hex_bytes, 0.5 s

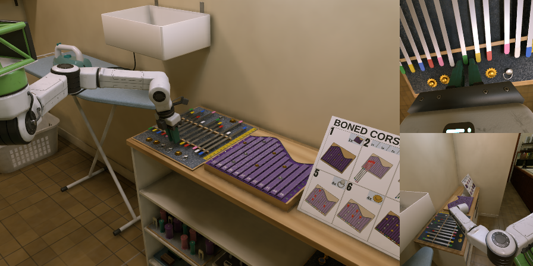R -122 714 1262, 16 97 17, 73 0 -68, 15. Base. Camera 752, -1 48 88, 100 3 0

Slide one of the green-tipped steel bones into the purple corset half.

7EB800873800800800D61800800800
